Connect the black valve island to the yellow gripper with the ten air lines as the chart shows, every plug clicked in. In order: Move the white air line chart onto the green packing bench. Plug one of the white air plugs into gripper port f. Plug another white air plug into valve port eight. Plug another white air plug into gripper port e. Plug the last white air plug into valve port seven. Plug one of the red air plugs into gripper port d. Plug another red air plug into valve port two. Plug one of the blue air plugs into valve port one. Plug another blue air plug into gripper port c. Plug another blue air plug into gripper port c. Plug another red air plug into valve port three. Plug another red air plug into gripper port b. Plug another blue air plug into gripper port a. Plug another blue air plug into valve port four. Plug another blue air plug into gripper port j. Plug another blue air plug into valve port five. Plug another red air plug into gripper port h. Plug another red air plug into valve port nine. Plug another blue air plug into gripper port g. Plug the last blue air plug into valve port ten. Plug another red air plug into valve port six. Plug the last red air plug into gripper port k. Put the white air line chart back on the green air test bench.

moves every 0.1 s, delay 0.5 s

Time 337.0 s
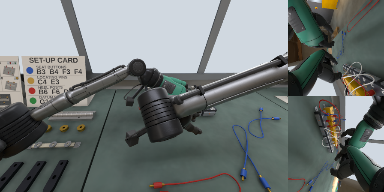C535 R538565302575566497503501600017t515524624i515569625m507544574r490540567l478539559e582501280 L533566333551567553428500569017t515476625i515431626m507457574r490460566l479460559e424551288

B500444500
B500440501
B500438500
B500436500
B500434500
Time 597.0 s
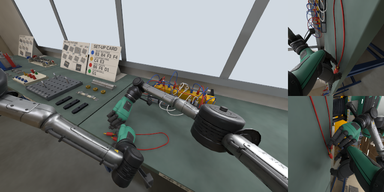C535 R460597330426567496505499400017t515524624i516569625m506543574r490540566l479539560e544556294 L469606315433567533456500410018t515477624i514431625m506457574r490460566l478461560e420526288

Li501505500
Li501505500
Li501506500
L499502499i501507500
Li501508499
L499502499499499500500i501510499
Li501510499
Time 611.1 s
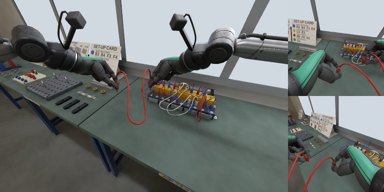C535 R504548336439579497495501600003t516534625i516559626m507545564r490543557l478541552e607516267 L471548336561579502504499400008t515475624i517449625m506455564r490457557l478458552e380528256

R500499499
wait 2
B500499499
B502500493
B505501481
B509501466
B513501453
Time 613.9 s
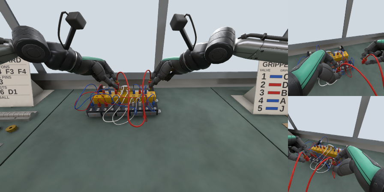C535 R505548336439579496495501600003t516534625i516559626m507545564r490543557l478541552e607516267 L471548336561579501504499400008t515475624i517449625m506455564r490457557l478458552e379528255

R501500509500500501500 L502500506500503499500
R503500520 L505500515500506498500
R505500536500500503500 L510500527500511497500
R506500550500500504500 L513500537500514497500
R507500560500500504500t502511497e478505524 L515500544500514497500t501493499
R508501563500500504500t502513496i501489497 L516501546500513496500t501491498i501508497
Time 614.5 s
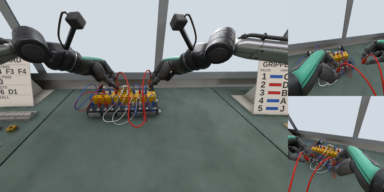C535 R505548337439579497495501600003t516534625i516559626m507545564r490543557l478541552e607517268 L471548336562579501503499400008t515475624i517449625m506455564r490457557l478458552e380528256

R508504561500501503500t502514495i502488496m500500499 L516502544500512496500t501490498i501509496m500500499
R507511556500501502500t502515495i502486496r500500499l500500499 L515506541500510497500t501489497i501511495
R506524545501501502500t502516494i503484494 L513516535500507498500t502487497i502512495r500499499l500500499
R504539534501501502500t502517494i503482494e480523516 L511526528500506499500t502485496i503513494e534511518
R503550523501501502500e486525511 L507533518500505499500e524513512
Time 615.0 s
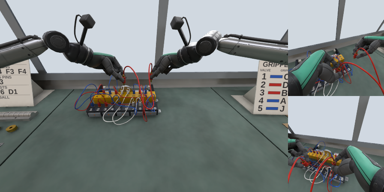C535 R507548357435576495494501600003t516534625i516559626m507545564r490543557l478541552e601519275 L477548351564576489484499401008t515474624i517449625m506455564r490457557l478458552e389530268

R502553514e491527507 L504535510501503499500t502484496i502515494
R501550508r500501500e494526504 L501533505
R500541504e495521503 L500527501500500500500
R500530501e497515501 L500520500t505487497i502513494
R500518500t502515495i502485495e498509500 L501512500t504491499i501508497
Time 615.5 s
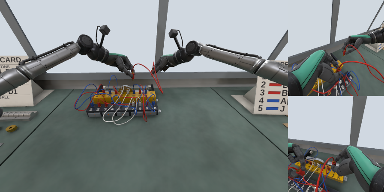C535 R510560385431573495494502600002t516536624i516560626m507545563r490543556l478541551e584532289 L485556372564573475465499406006t515474624i520449624m506455563r490457556l478458551e412538286

R501508499t501510497i500489497e500504500 L500505499t503493499i500506498
R500502499t501509497i500491497e501501500 L500501499r500501501l500500501
Rm500500501r500499500l500500501 Lm500500501
R500499500r500499501 Li501507497
Rl501500501
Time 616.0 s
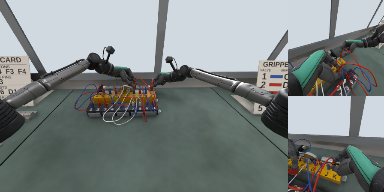C535 R510581389431572496495501600002t516535624i516559626m507545563r490543556l478541551e582541290 L485570374564572474463500407006t514474624i518449625m506455563r490457556l478458551e414543286

hold
R500499500
R499499500 L499498499
R499499500
hold
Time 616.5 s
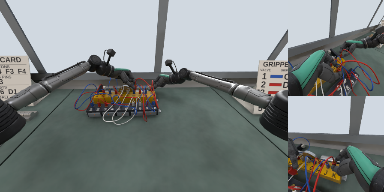C535 R510583389431572496495501600002t516535624i515560626m507545564r490543556l478541551e582542290 L485572374564572474463500407007t516474625i517448625m506455564r490458557l478458552e414544286

L500500500
hold
hold
hold
hold
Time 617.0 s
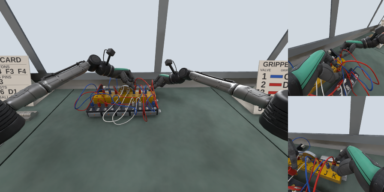C535 R510583389431572496495501600002t516535624i515560626m507545564r490542557l479541552e582542290 L485571374564572474463500407007t516474625i517448625m506455564r490458557l478458552e413544286

R501501499504500499500
R502504498507500498500
R502506498506500498500
R502506499
R501506500501500500500
R500505500501500500500
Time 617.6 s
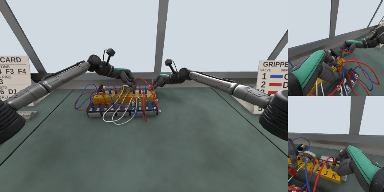C535 R510583389431572496495500600002t516535624i515560626m507545564r490542557l479541552e582542290 L485571374564572474463500407007t516474625i517448625m506455564r490458557l478458552e414544286

hold
R500501499t500509497
Lt500493498
hold
hold
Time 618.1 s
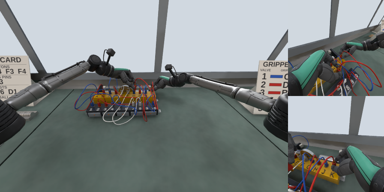C535 R511587389432574502495493600002t516535624i515560626m507545564r490542557l479541552e585543289 L485571374564572474463500407007t516474625i517448625m506455564r490458557l478458552e414544286

hold
Rt501510497i502489497
R500502500t501516495i503483494
R499505500t502525490i505474489
R499508499t504533484i507466483
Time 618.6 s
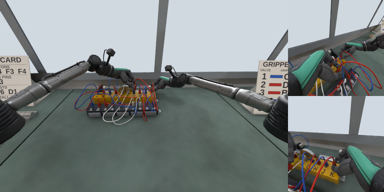C535 R511587389432574502495492600002t516535624i515560626m507545564r490542557l479541552e585544289 L485571374564572474463500407007t515474624i517449625m506455564r490458557l478458552e414544286

R500511499t504536482i508463480r500501499
R501513500m500500499l500500499
R501513500
R501514500
hold
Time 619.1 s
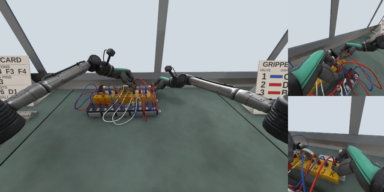C535 R511588389432573502495492600001t516536624i515559626m507545564r490542557l479541552e584544289 L485571374564572474463500407007t515474624i517449625m506455564r490458557l478458552e414544286

hold
R501509499
hold
R501509498t501534482
R500509498
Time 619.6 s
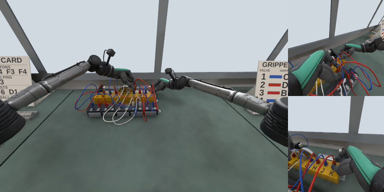C535 R511590390432573503495491600000t518537624i516559626m507545563r490543556l478541551e584547290 L485571374564572475463500407007t515474624i517449625m506455564r490458557l478458552e414544287

R499509499
R499507500
R499503500
R500501499
Rt501534482i508462479
hold
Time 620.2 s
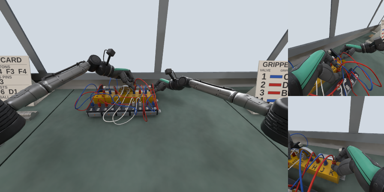C535 R511590389432573503495491599000t518537624i515560626m507545563r490543556l478541551e584546289 L485571374564572474463500407007t515474624i517449625m506455564r490458557l478458552e414544286

hold
hold
R500502500
Rt500528487i506469485
Rt500511496i502487496 L499499498
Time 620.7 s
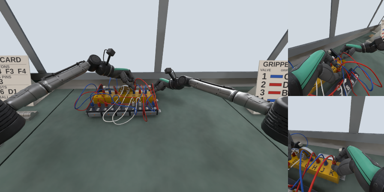C535 R511590389432573503495492600000t517537624i515560626m507545563r490543556l478541551e584546289 L485571374564572474463500407007t515474624i517449625m506455564r490458557l478458552e414544286

Rt500499500i500501500 L496497496
Rt500499500i500501500 L493495493
Rt500499500i500502500 L491493489
R500498500t500498500i500501500 L488492487
R501492500t499495499i499504499m500500501r500499501l500500501e501492500 L486491486
R504481499t499493500i499505499m500498504r500498503l500499503 L485492487
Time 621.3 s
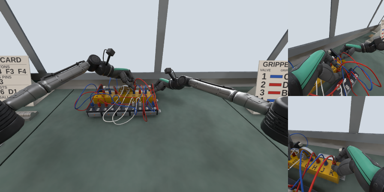C535 R511590389432573502495492600002t517536624i515561626m507545563r490543556l478541551e584546289 L484571373564572474463500407007t515474624i517449625m506455564r490458557l478458552e412544286

R507470498500500499500t499495500i500503499m499499507r500499503 L484494488500501499500
R503460494499500497500m499500505r500498506l501498505 L483497489500501498500
R496454489498500495500i500499500m500500503r500499505l500500504 L481499490
R481458479497500493500m500500502r500500504l500500503 L481500490501500499500
R468467470496500491500m500500502r500500502l500500502e495459497 L481499490501500498500
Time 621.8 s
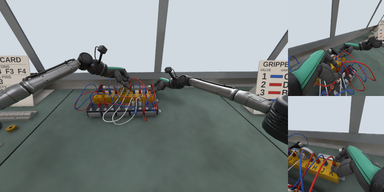C535 R512587389432574502495492600009t516530624i515565626m507544564r490542557l478541552e585543289 L478567367564572475463500407007t515474624i517449625m506455564r490458557l478458552e403543280

R462480464496500490500i500499500m500501503r500500502 L481499490
R461492463497500490500m500500502l501500501 L480499490500501498500e487499488
R466505467497500493500m500500502l501500501 L482499491
R473513474498500496500m500500502r500500501 L483499492501500499500
R482517483 L488501494
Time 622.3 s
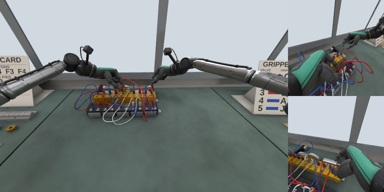C535 R506567380440580499495497600012t515528624i515566626m506543570r490541564l478540557e587526287 L468566361566571476463502407007t515474624i517449625m506455564r490458557l478458552e394545274

R488513490 L492500497500500499500
R494508495 L497499498
L499499499
hold
hold
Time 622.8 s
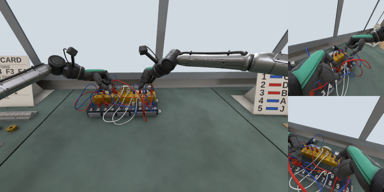C535 R491570365450587497496501600012t515528624i515566626m507544574r490541566l479540559e582517287 L459566357568570476463504407007t515474624i517449625m506455564r490458557l478458552e388545268

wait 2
R500500499
hold
R498504499
R494513498500500499500
R491521497e490502505
R492523498
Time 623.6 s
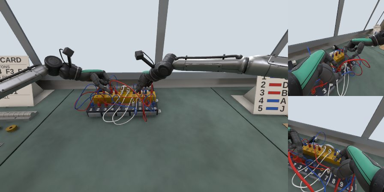C535 R489572363450586497495501600012t515528624i515566626m507544574r490541566l479540559e581518288 L458566357568569476463504407007t515474624i517449625m506455564r490458557l478458552e388545268

R495520499
R498515499
R499509499
R500505499l500499501
hold
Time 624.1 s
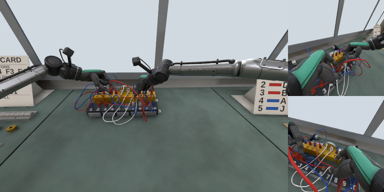C535 R486578362451587496495501600012t515528624i515566626m507544574r490541566l479540559e579519289 L458566357568569476463504407007t515474624i517449625m506455564r490458557l478458552e388545268

hold
R500500500
hold
hold
hold
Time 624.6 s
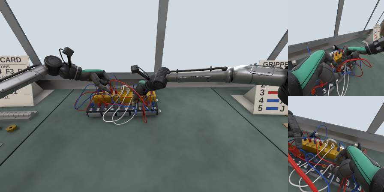C535 R485584362451587497495501600012t515528624i515566626m507544574r490541566l479539559e577521290 L458566357568569476463504407007t515474624i517449625m506455564r490458557l478458552e388545268

hold
Rl500501500
hold
hold
Rl500500501
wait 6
Rt499501501i500497500
Rt499504501i500494500
Rt500504500
Rt500506500i501494500
Rt500506500i501494500
Rt500505500i501494500
Rt500506500i501494500
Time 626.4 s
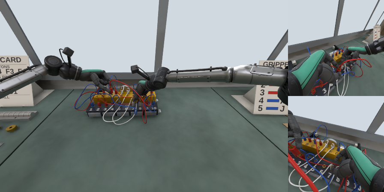C535 R485584362451587497496501600011t515528625i515564626m507544574r490541566l479539560e577521290 L458566357568569476463504407007t515474624i517449625m506455564r490458557l478458552e388545268

Rt500506499i501494499
Rt500506500i501493499
Rt500507499i501493498
Rt500508499
Rt500505498i501495498
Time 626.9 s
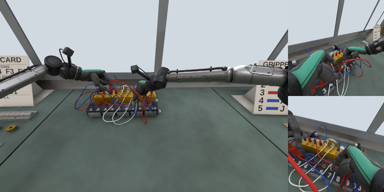C535 R485584362451587497496501600000t515536625i516556626m507544574r490541566l479539560e577521290 L458566357568569476463504407007t515474624i517449625m506455564r490458557l478458552e388545268

Rt500510496i501489496m500500499r500500498l500500498
Rt501516494i503484494m500500497r500500497
Rt501519493i503483493l500500497
R501496503t500519494m500500497r500500497l501500497
R502493506m500500497r500500497
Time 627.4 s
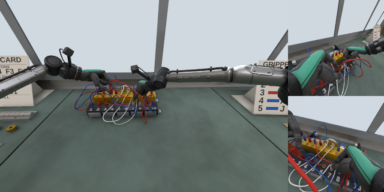C535 R485584362451587497495501600000t515540626i517553626m507544574r490541566l479539560e577521290 L458566357568569476463504407007t515474624i517449625m506455564r490458557l478458552e388545268

R502490508m500500497r500500497l501501498
R503489510m500500497r500500497l500500498
R503489509t501520493m500500497l500500498
R503491508m500500497r500501497l500500498
R502494505m500500497l500501498
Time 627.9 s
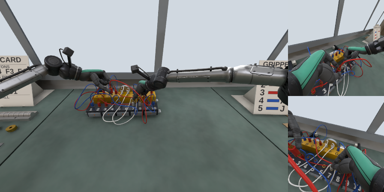C535 R486583363451587497495501600000t516540625i517549625m507544570r490540562l479539556e577521290 L458566356568569476463504407007t515474624i517449625m506455564r490458557l478458552e388545268

Rm500500497 Lt502493499
Rm500501498r499501498l500501499
Rl500501499
Rm500501499r499501499
Rr500502499
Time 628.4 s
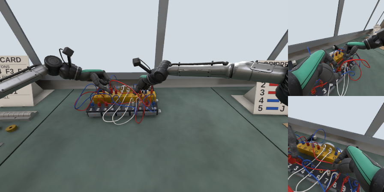C535 R487578368451587496495501600000t516540626i517549625m507544566r491541558l479540553e577521290 L458566356568569476463504407007t515474624i517449625m506455564r490458557l478458552e388545268

hold
hold
R500497504
R501495508
R502493512
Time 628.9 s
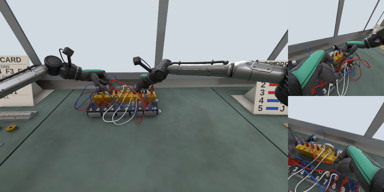C535 R487578368451587496495501600000t516540626i517549625m507545562r490543556l478542551e577521290 L458566356568569476463504407007t515474624i517449625m506455564r490458557l478458552e388545268

R503493513
R502493512e493499502
R501494510
R501496506
hold
hold
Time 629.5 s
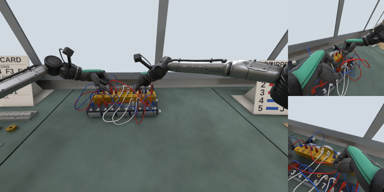C535 R488576372451587496495502600000t516540626i517549625m507545562r490543556l478542551e575522291 L458566356568569476463504407007t515474624i517449625m506455564r490458557l478458552e388545268

hold
L512509505
R500499500 L524519510
L531528514t501492499i502508497
L531532515i501507498
L523534511i501508497e517511512
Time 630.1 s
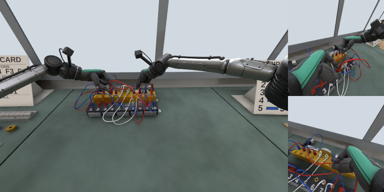C535 R488574375451587496495501600000t516540626i517549625m507545562r490543556l478542551e573522292 L458565356568569476463504407007t515474624i517449625m506455564r490458557l478458552e388545268

L511531507t501490498i501510496m500500499
L503522504t501486496i502511496r499499499
L501513502t501487497i502509497l501500499
L500505501t501490498i501507498l501500500
hold
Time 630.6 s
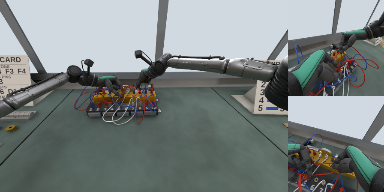C535 R488574375451587496495501600000t516540626i517549625m507545562r490543556l478542551e573522292 L472580363568569475462504407007t515474625i517448625m506455564r490458557l478458552e397551275

Lm500500501r500501501
Lt501491498
L500500500500499500500
L500500499500496500500
L500501499500492500500
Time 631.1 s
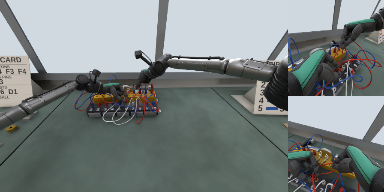C535 R488574375451587496495501600000t516540626i517549625m507545562r490543556l478542551e573522292 L473587364568569476463504407006t514473624i516447626m506455563r489457556l478458551e399554276

L499502499500490500500
L499503498500490500500
L499504499500494500500
L500505500500498500500
L500505500
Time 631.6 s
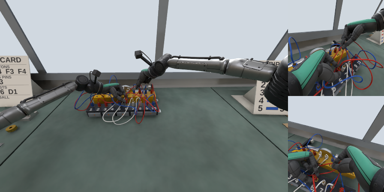C535 R488574375451587496495501600000t516540626i517549625m507545562r490543556l478542551e573522292 L473587364569569480468504405006t514472624i516447626m506455564r490458557l478458552e397554274

L500504499
hold
Lt501490498i502510497
L500501500t501488497i502512496
Lt501486497i502513495m500500499r500499499
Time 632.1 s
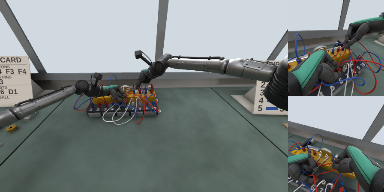C535 R488574375451587496495501600000t516540626i517549625m507545562r490543556l478542551e573522292 L473589364571569487477504403006t514473624i516447626m506455564r490458557l478458552e394553272

Lt501484496i502515494
Lt502483496i503516494l500500499
L500503500t502485496i503515494
L500504500t501486497i502513495
L501504500
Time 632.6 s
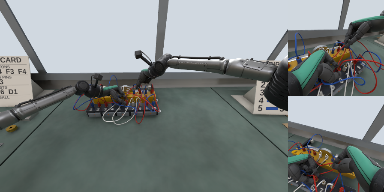C535 R488574375451587496495501600000t516540626i517549625m507545562r490543556l478542551e573522292 L473590364571569487477504403006t514472624i516448626m506455564r490458557l478458552e394554272

L501503500500500501500
L502502499502500507500t501486497
L503501499503499514500i502512496
L503501499503499517500e501476506
L503501499504499517500t500487497
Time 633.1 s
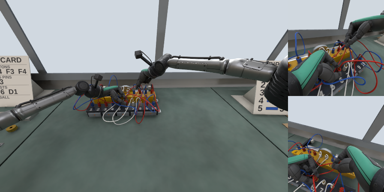C535 R488574376451587496495501600000t516540626i517549625m507545562r490543556l478542551e573522292 L473590364571569487478504403006t515473625i517448626m506455563r490457556l478458551e394554273

L503500499504499517500l500500501
L503500499504499518500
L503500499504500518500i502511496m500500501r500500501l501500501
L503500499503500516500t500487497
L501501500501500507500
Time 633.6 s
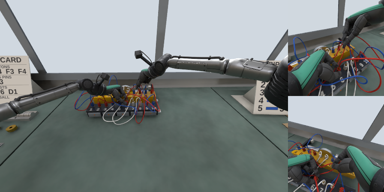C535 R488574375451587496495501600000t516540626i517549625m507545562r490543556l478542551e573522292 L473591364554583491478504403006t515473625i517448626m506455563r490457556l478458551e394545274

L500501500500500498500
L499501500499500496500
hold
L500501500500500499500
hold
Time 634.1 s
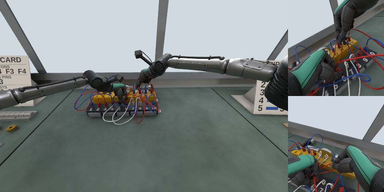C535 R488574375451587496495501600000t516540626i517549625m507545562r490543556l478542551e573522292 L473591364531595497477504403006t515473625i517449625m507455564r490457557l478458552e397538277

hold
L500502500t501482496i502513495m500500501r500501501l500501501e501497501
L500503500t503471491i505524489
L500507500t504460483i507534479
L499511500t505457481i508536477m500500499r500500499l500499499
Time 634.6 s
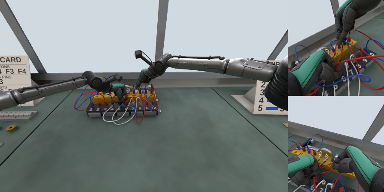C535 R488574375451587496495501600000t516540626i517549625m507545562r490543556l478542551e573522292 L473591364535593496478504403006t514474625i517450625m506455564r490457557l478458552e397539277

L499513500r500499498
L499514500i508536477
Ri503484493 L499514499m500500499
hold
L498510500
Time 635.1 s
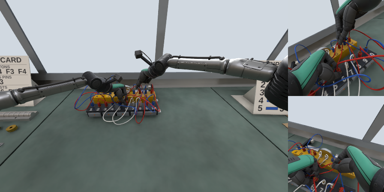C535 R488574376451587497495501600000t516540626i517549625m507545562r490543556l478542551e573522292 L473591364536593496478505403005t514473625i517450625m507455565r490458558l478459552e397539277

hold
L499510501
L500510501
hold
L501509500
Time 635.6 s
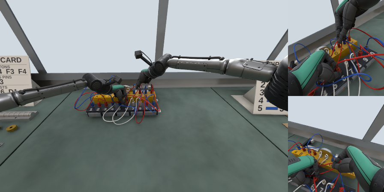C535 R488574376451587496495501600000t515541625i517550625m507545562r490543556l478542551e573522292 L473593364536593496478505403005t515472625i517450625m507455563r490457556l478458551e397539277

L500506499
L500502500
L500502500
hold
hold
Rt501516494i503486494m500500501r500499501 Lt505462484i507533480
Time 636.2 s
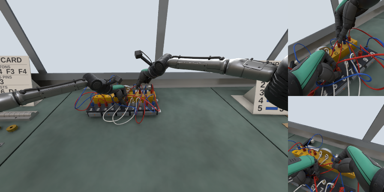C535 R488574376451587496495501600000t515541625i517551625m507545562r490543556l478542551e573522292 L473592364536593496478504403005t514472625i517450625m507455563r490457556l478458551e397539277

Rt500503498i500499499m500499505r500498503l500499501 Lt503478493i503513493m500501504r500502503l501502502
Rt499489499i498513500m500498510r500499505l501498506 Lt501496498i499488500m500500506r500502507l501503504
Rt497483499i495518500m500500508r500498506l501498505 Lt500504499i498481500m500502508r500502508l500501504
Rt499483499i496518499m500500506r500499504l500499503 Li494481499m500501507l500501503
Rt500491500i498510500r500500502l500500502 Lt500506500i496488499m500500505r500501503
Ri499503500r500500502l500500502 Lt500503501i498497500r500500502l501500502
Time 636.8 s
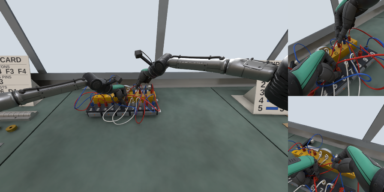C535 R488574375451587496495501600000t518541625i520551626m507545564r490542557l478541551e573522292 L473592364535593496478504403005t515472625i519449626m507456564r490457557l478459552e397539277

Rm500500501 Lt500500501i499501501l501500502
Rt500501500i500499500r500500502l500500502 Lt500499500
Rr500500502 Ll500500502
R501496500 L500499500
R502490500r500499501 L500497500
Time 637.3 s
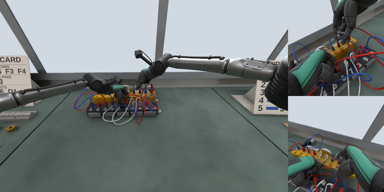C535 R488574375451587496495501600019t515523624i515570625m507544573r490541563l478539557e573522292 L473593364535593496478504403018t515476624i515429625m507457573r490460565l478461556e397539277

R506481498 L500494500
R512473496 L499492500
R521470491 L498488499
R529474485 L496485499
R535480480e534490481 L494481500e498498499
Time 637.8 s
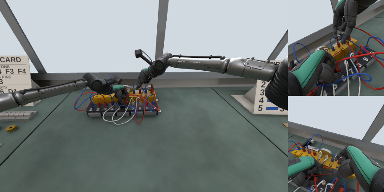C535 R488572375450587496495501600017t515524624i515570625m507544574r490541566l478539559e573521292 L473593364535593496478504403017t515476624i515430626m507457574r490460566l478461559e397539276

R536485479e535492478 L491478501e496491496
R531489481 L490480501e497489497
R522493486 L493485500
R513497493 L496492500
R505499498
